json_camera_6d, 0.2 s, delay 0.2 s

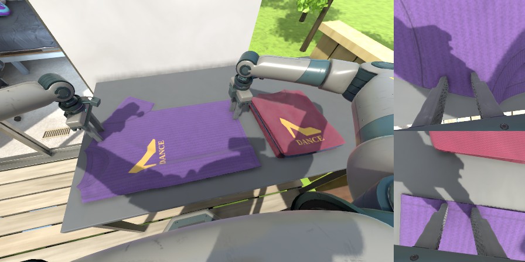R 180 -87 766, 0 57 82, 20 80 -56, 42. L -430 14 695, 0 57 82, 20 80 -56, 42. Base. Head -12 55. Camera 1393, 0 -57 -82
{"right": {"position": [0.180, -0.087, 0.766], "rotation": [0.980, -0.162, 0.116, 0.199, 0.804, -0.560], "gripper": 0.042}, "left": {"position": [-0.430, 0.014, 0.695], "rotation": [0.979, -0.170, 0.113, 0.204, 0.805, -0.558], "gripper": 0.042}, "base": [0.000, 0.000, 0.000], "head": [-0.211, 0.962]}

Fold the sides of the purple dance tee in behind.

{"right": {"position": [0.180, -0.083, 0.766], "rotation": [0.980, -0.163, 0.116, 0.200, 0.804, -0.560], "gripper": 0.036}, "left": {"position": [-0.429, 0.018, 0.696], "rotation": [0.979, -0.170, 0.112, 0.204, 0.804, -0.559], "gripper": 0.036}, "base": [0.000, 0.000, 0.000], "head": [-0.213, 0.960]}
